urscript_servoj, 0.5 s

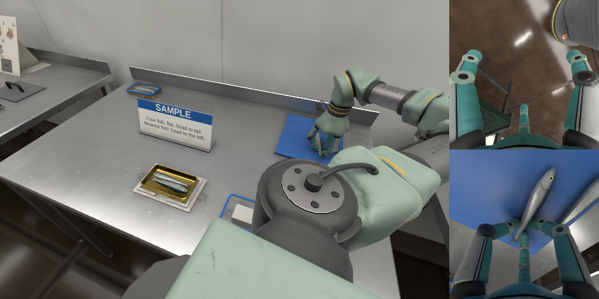R joints 89 134 -98 98 -121 98 -76, 8 -688 27, 0 0 -100, -99 -16 0, 16, tips 0 -16 146, 14 9 146, -13 9 145. L joints 108 23 68 110 27 121 91, 164 586 233, 0 0 -100, 0 -100 0, 142, tips 0 82 147, 71 -41 147, -71 -41 147. Torso joints 344. Base. Head -62 44. Camera 60 -73 523, 34 -64 -69, -88 -47 0
servoj([1.5606, 2.3455, -1.7150, 1.7033, -2.1071, 1.7041, -1.3198]) # right
rq_move(226) # right
set_thumb([0.000, -0.016, 0.146]) # right
set_index([0.014, 0.009, 0.146]) # right
set_middle([-0.013, 0.009, 0.145]) # right
servoj([1.8900, 0.3927, 1.1815, 1.9275, 0.4784, 2.1063, 1.5883]) # left
rq_move(0) # left
set_thumb([0.000, 0.082, 0.147]) # left
set_index([0.071, -0.041, 0.147]) # left
set_middle([-0.071, -0.041, 0.147]) # left
set_torso([0.344])
set_base([0.000, 0.000, 0.0000])
set_head([-1.0825, 0.7666])

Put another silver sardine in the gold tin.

servoj([1.5040, 2.3391, -1.6344, 1.7763, -2.0795, 1.7625, -1.3350]) # right
rq_move(252) # right
set_thumb([0.000, -0.011, 0.144]) # right
set_index([0.011, 0.006, 0.144]) # right
set_middle([-0.012, 0.005, 0.144]) # right
servoj([1.8911, 0.3923, 1.1806, 1.9263, 0.4769, 2.1070, 1.5892]) # left
set_base([0.000, 0.000, -0.0004])
set_head([-1.0810, 0.7666])
